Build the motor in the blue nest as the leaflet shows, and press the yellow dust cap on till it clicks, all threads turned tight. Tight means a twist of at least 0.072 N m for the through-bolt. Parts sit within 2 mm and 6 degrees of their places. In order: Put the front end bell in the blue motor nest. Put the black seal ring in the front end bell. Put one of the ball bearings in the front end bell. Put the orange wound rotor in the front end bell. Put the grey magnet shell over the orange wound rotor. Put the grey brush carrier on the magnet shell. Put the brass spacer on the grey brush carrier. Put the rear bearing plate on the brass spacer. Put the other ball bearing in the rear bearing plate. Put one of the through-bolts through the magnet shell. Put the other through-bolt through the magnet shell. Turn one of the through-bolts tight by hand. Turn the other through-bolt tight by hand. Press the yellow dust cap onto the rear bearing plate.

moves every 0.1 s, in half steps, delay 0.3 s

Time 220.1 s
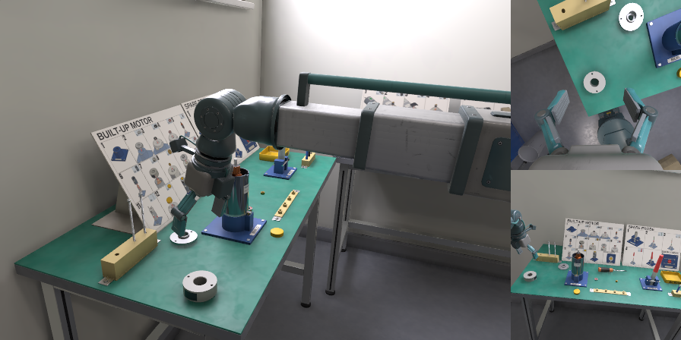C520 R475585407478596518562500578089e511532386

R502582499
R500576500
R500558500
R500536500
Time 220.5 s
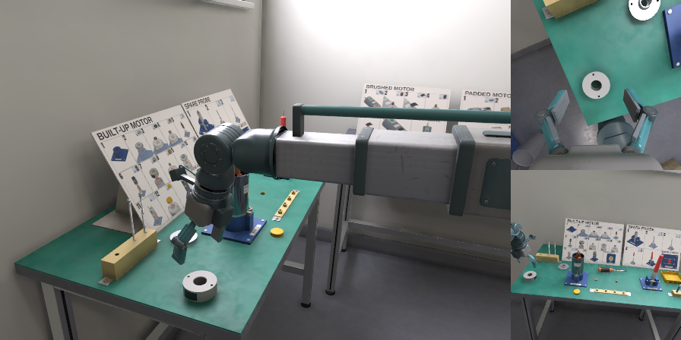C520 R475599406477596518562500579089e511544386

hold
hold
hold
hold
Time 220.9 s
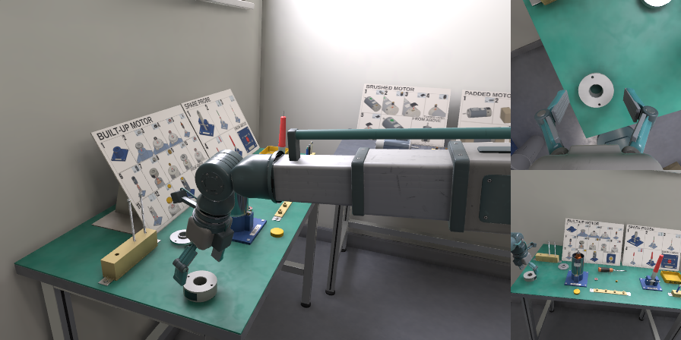C520 R475608406477596518562500579089e511550386

R500512500
R500524500
R500536500
R500538500
R500534500
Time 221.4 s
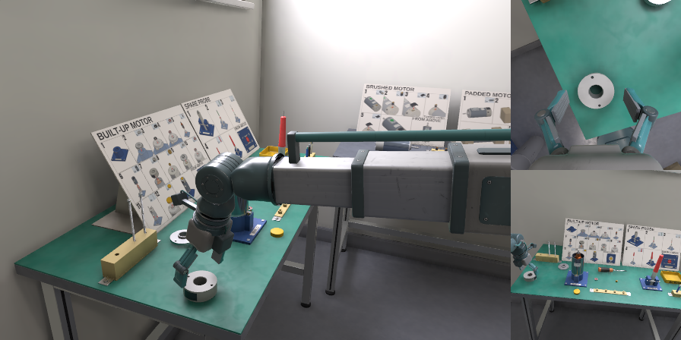C520 R475610406477596518562500579089e511552386

R500526500
R500516500
hold
hold
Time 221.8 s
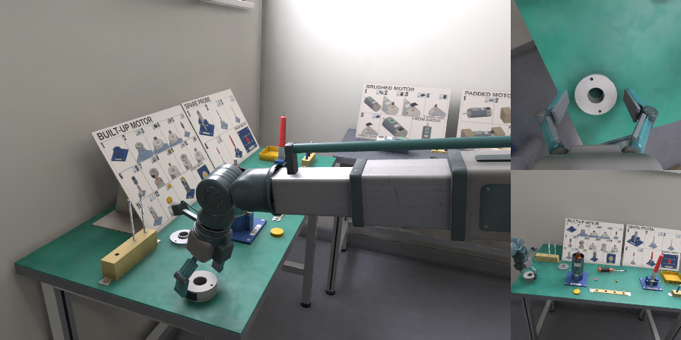C520 R475616406477596518562500579089e511557386

hold
R500500500500500500471
hold
hold
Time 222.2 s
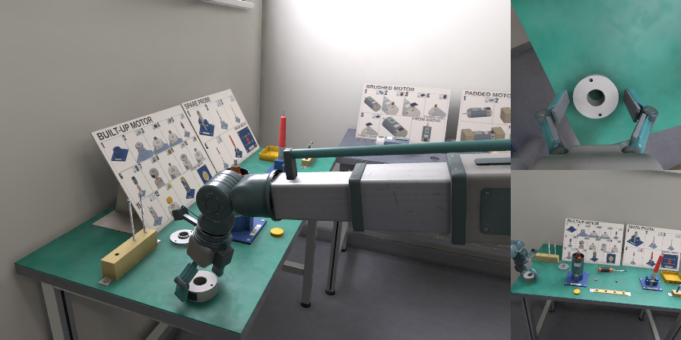C520 R475617406477596518562500579089e511558386

hold
hold
hold
hold
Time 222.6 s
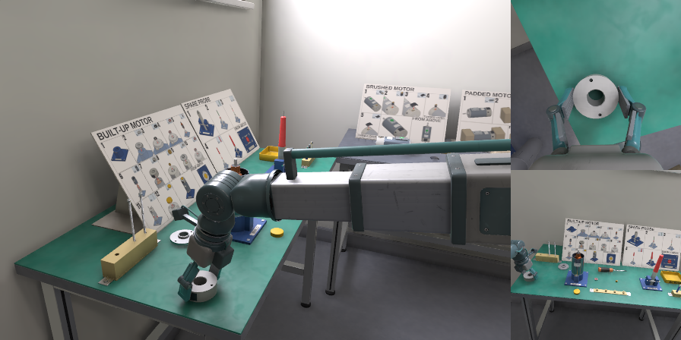C520 R475617406477596518562500579069e511558386

hold
R500474500
R500446500
R500414500
R502394499
R500384500
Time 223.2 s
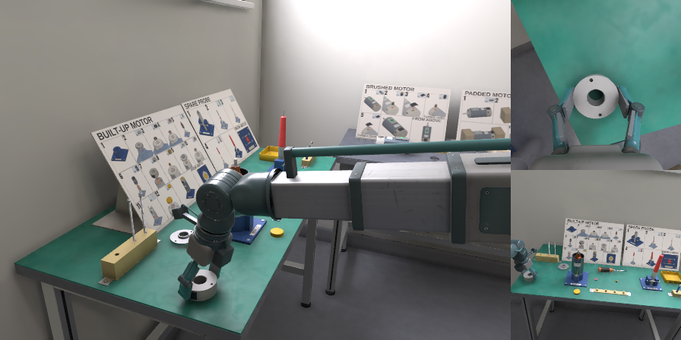C520 R475614406477596518562500579069e511555386

R500380500
R500380500
R501382504
R504388515500502500500
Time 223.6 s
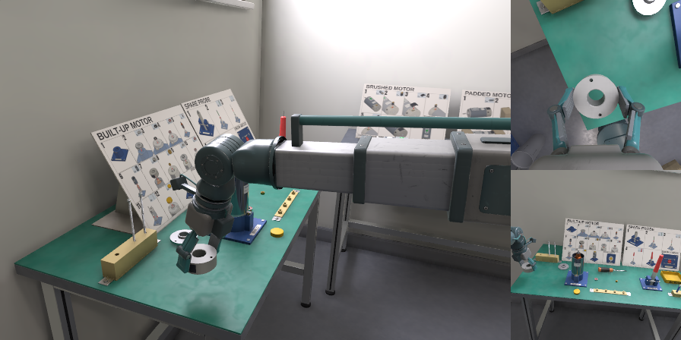C520 R475596406477596518562500579069e511540386

R506396530500508500500
R509418541498520499500
R511440549495534497500
R513462557493544498500
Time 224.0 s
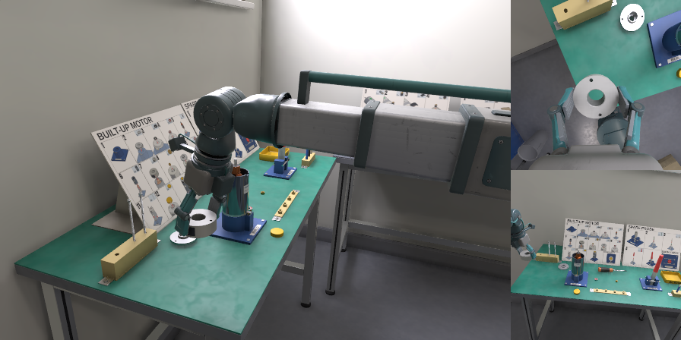C520 R476577408477596518563500578069e511524388

R513474565493548498500
R514482571495548497500
R518486576497550497500
R518488578497550497500
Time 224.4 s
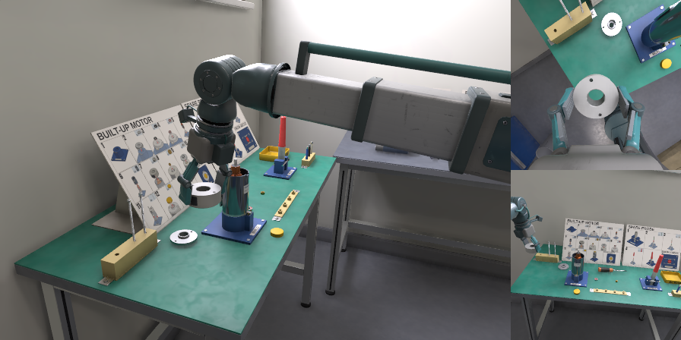C520 R477569417483597519578502563069e510516395

R518490578497550497500
R516490578497550497500
R516490578499550496500
R516490578501550498500
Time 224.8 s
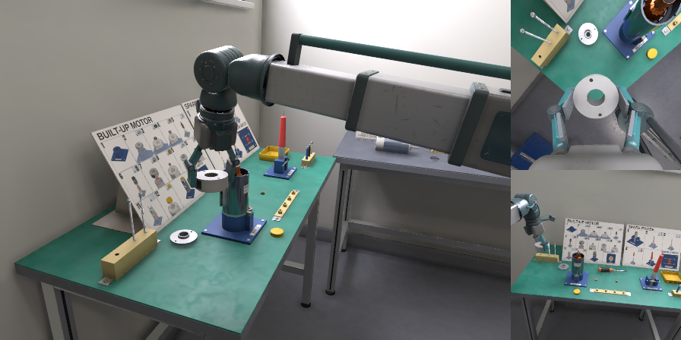C520 R480566429490597521592501538069e508514406

R518490578501550498500
R519488580501550498500
R518488578503550497500
R516488578504550499500
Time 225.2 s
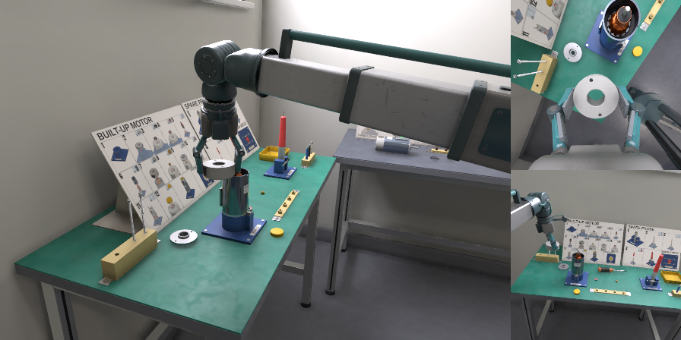C520 R483565442498597522599500510069e505513417

R516490578506548498500
R516490577506548498500
R517492572506548498500
R515494564508550498500
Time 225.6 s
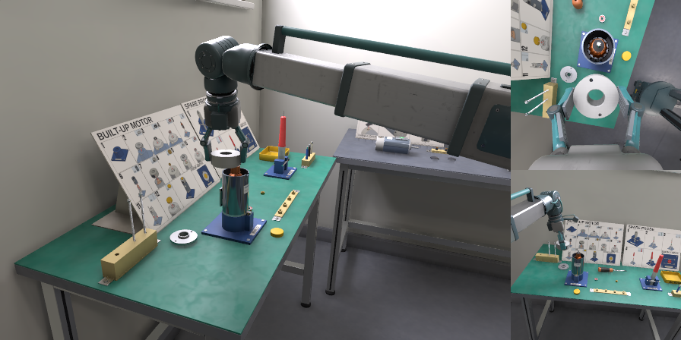C520 R486563455505597523598499482069e503511428

R513498557508548498500
R511506551506536498500
R510512545504520499500
R506512531
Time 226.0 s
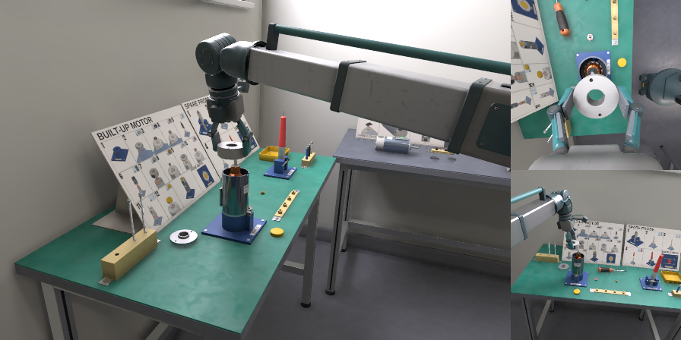C520 R488562465512596524591499458069e501510436

hold
hold
hold
hold
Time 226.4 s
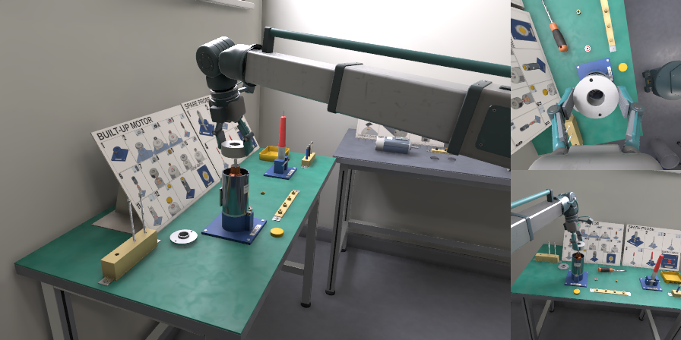C520 R489564472516596525585500447069e500512443

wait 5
R501512498
R503524497501502502500
R501534498
R502538499
R500534500
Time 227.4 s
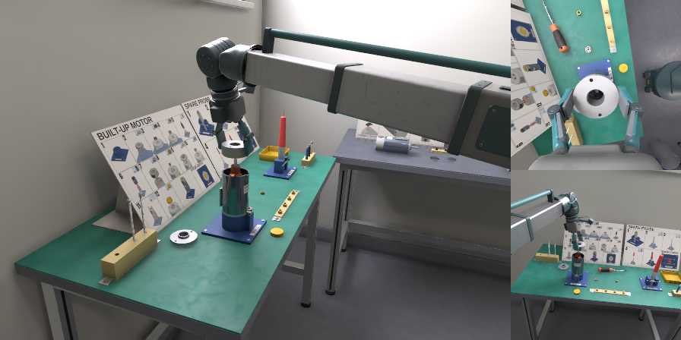C520 R489564472515596525585500448069e500513443

R500530500
R500518500
hold
hold
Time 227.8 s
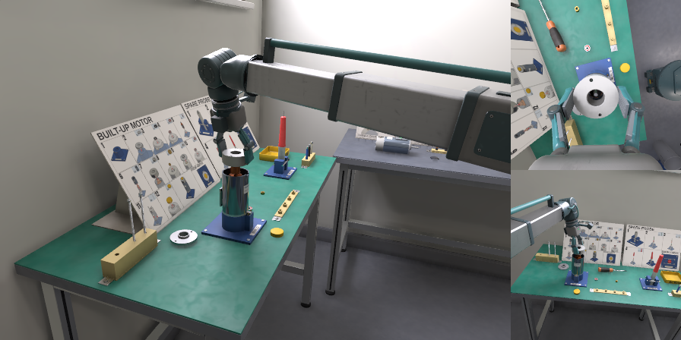C520 R490570472515596525585501447069e501518443

hold
R500508500
R499514498
R499518498
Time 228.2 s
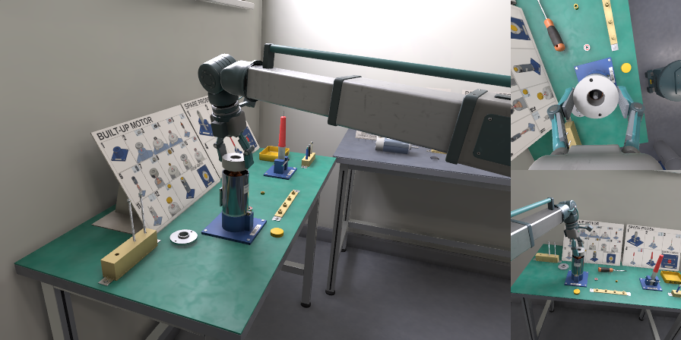C520 R490572472515596525585501447069e501520443

R499516498
R500516500
R500514500
hold
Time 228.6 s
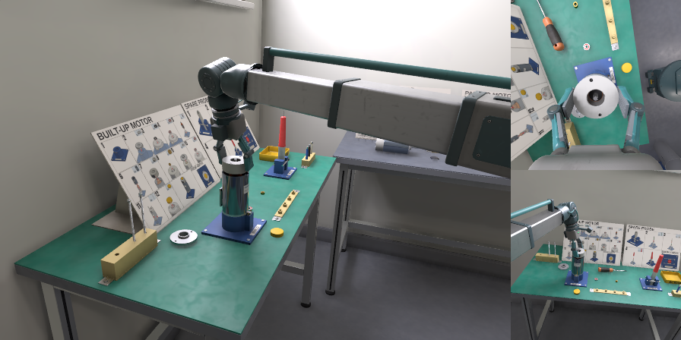C520 R489575472515596525585501447069e501521442

hold
hold
R500502500500500500516
hold
hold
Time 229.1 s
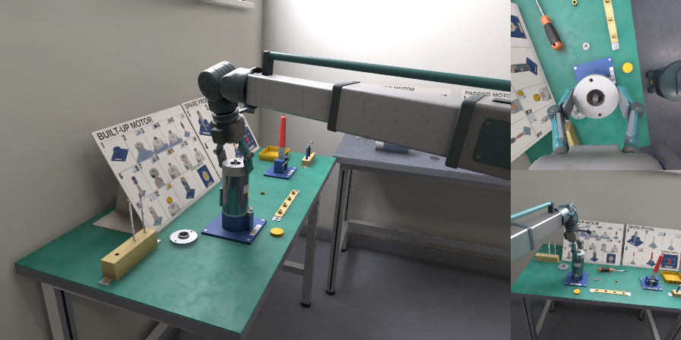C520 R489576472515596525585500447069e501523443

hold
R500500500
hold
R501490502
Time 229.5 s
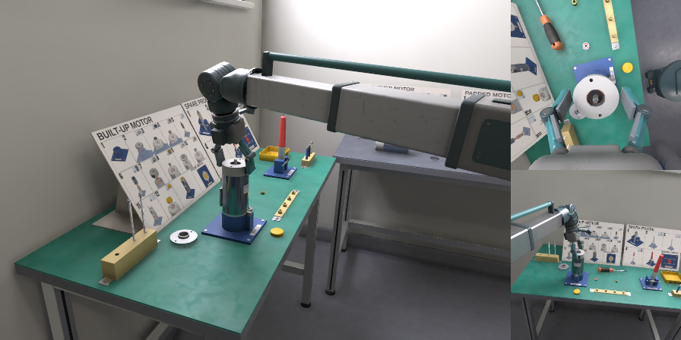C520 R489577472515596525585500447084e501524443

R501472504
R505450513502498499460
R509432527502494499460
R515432544504484499460
R520442563506472498500
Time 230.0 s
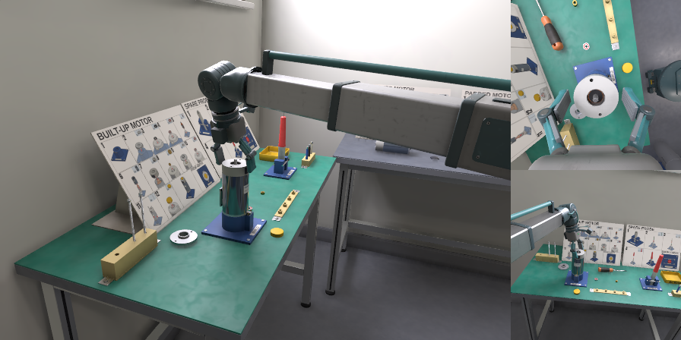C520 R489575472515596525585501447085e501522443

R526464578508462498460
R532480593510456499468
R534492601510454499500
R535496605510454499500
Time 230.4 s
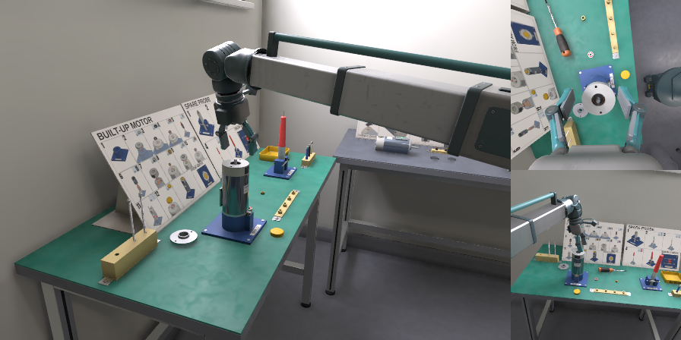C520 R492565478513595528588501453066e503513447

R536498606510454497500
R536500606510454499500
R538500606510454499500
R536500606510454499500
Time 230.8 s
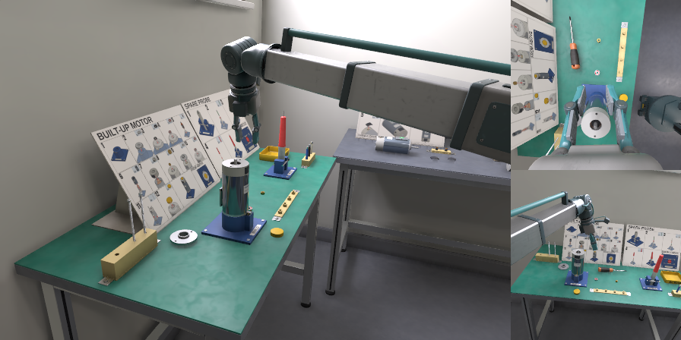C520 R497562494506594535597502477034e511512457

R535504603512454499500
R533512597510454499500
R529526581510458499500
R524542568508468498500
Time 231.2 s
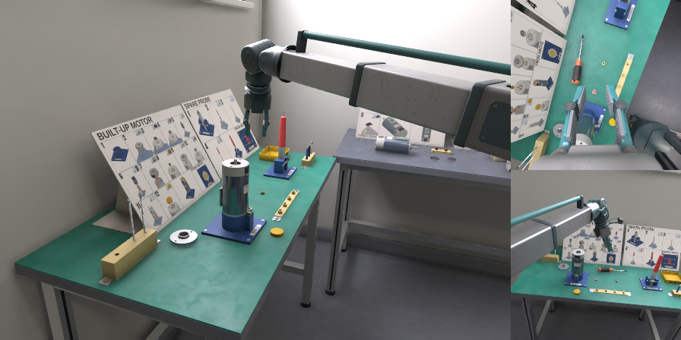C520 R503562512497592540600502504034e521513470

R517558549506480498500
R510570532
R507578519
R504584509
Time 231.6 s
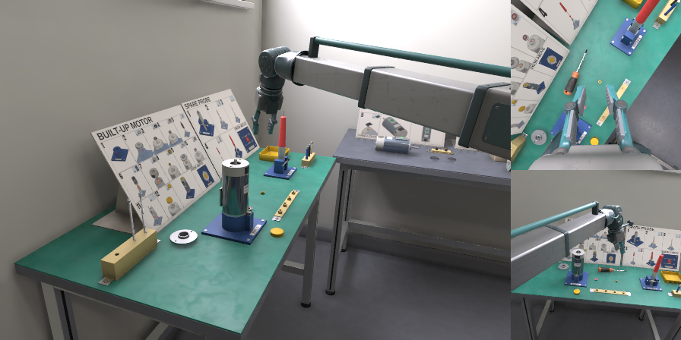C520 R508567527487589543596500529034e531519483

R501584504
R500586500
R499584498
R499586498
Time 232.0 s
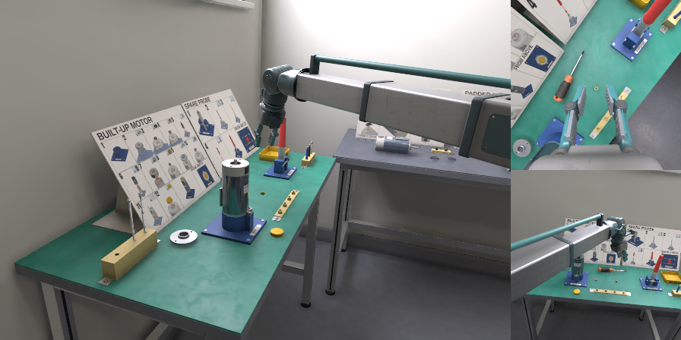C520 R509578531486589544595500531034e532528485

R500584500
R500586500
R500582500
R500578500
